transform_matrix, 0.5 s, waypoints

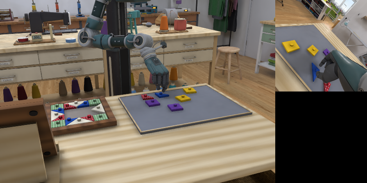R 396 -236 49, 2 1 -100, 96 -27 1, 8, tips 15 30 124, 15 63 125, 7 43 74, -10 40 66, -21 39 59. Base. Camera 1032 -1111 458, -62 70 -36, 76 66 -2
matrix: 0.267 0.963 0.017 0.396 0.964 -0.267 0.010 -0.236 0.014 0.013 -1.000 0.049; gripper: 0.008; thumb: 0.015 0.030 0.124; index: 0.015 0.063 0.125; middle: 0.007 0.043 0.074; ring: -0.010 0.040 0.066; little: -0.021 0.039 0.059
base: 0.000 0.000 0.000

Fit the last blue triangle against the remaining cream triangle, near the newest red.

matrix: 0.268 0.963 0.017 0.397 0.963 -0.268 0.010 -0.236 0.014 0.013 -1.000 0.035; thumb: 0.015 0.031 0.124; index: 0.015 0.062 0.125; middle: 0.006 0.043 0.074
